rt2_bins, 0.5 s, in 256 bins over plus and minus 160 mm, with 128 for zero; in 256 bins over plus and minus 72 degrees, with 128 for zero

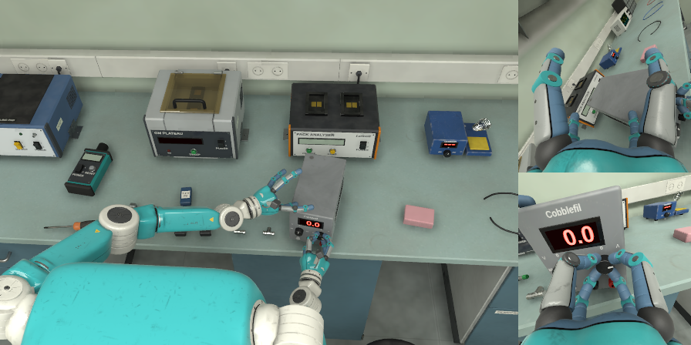R 487 -339 73, 98 -18 0, -10 -56 -82, 18, tips 0 -16 122, 16 0 121, 0 15 121, -15 0 122. L 539 -265 235, 55 -83 -9, -84 -55 0, 126, tips 0 73 123, 73 0 123, 0 -73 123, -68 0 125. Camera -372 -287 1396, 64 9 -76, 8 -100 -5

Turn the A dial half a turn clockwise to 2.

0 128 128 128 223 113 121 248 128 128 128 128 128 128 128 128 128 128 128 128 128 128 128 128 128 128 0 128 128 128 128 128 128 128 128 128 126 128 125
